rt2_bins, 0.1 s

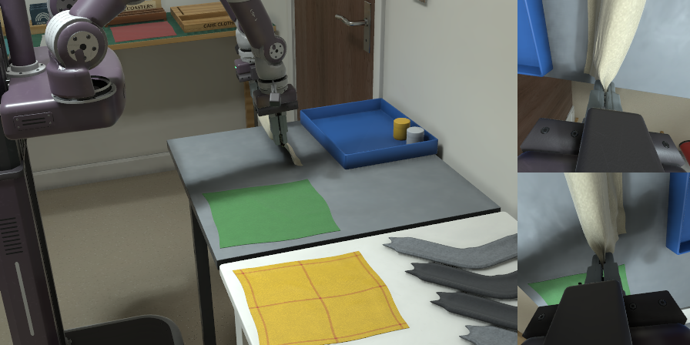R 496 -106 86, 8 0 -100, 100 -5 8, 7. L 512 150 87, 8 0 -100, -100 5 -8, 6. Base. Camera 70 -1647 766, 21 88 -43, 97 -25 -5

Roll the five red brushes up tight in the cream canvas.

0 129 127 132 128 127 129 234 130 128 132 129 126 129 236 128 128 128
